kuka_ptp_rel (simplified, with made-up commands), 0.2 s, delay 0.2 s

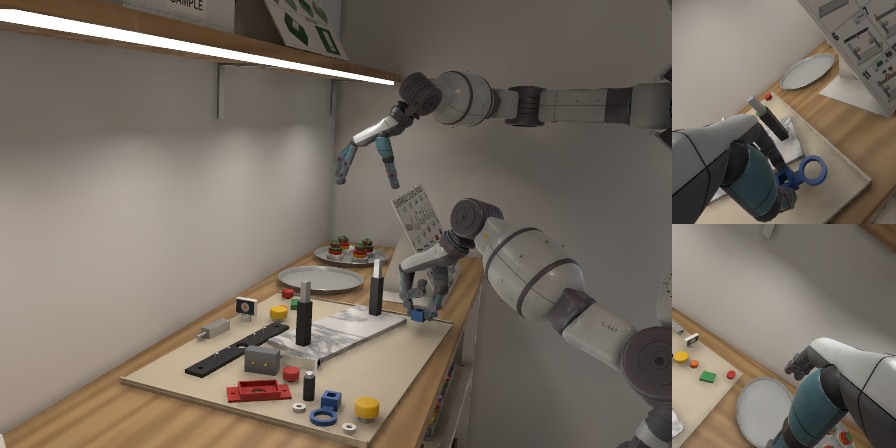R joints 99 41 -86 102 55 -75 65, 772 -106 1129, 0 0 -100, 100 0 0, 119, tips 21 -14 152, 30 130 154, 6 130 155. L joints 24 28 -27 121 18 -82 24, 577 121 881, 0 0 -100, -97 24 0, 10, tips 21 -37 153, 24 -80 155, 9 -54 80. Torso joints 544. Base. Camera 376 1467 1327, 28 -94 -19, -95 -30 5

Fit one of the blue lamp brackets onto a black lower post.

R: PTP_REL {A1 0.00, A2 -0.07, A3 -0.01, A4 -0.04, A5 -0.01, A6 -0.03, A7 0.01}
L: PTP_REL {A1 1.88, A2 1.01, A3 1.54, A4 -0.61, A5 3.08, A6 -0.67, A7 -1.43}
L: GRIP(0.0)
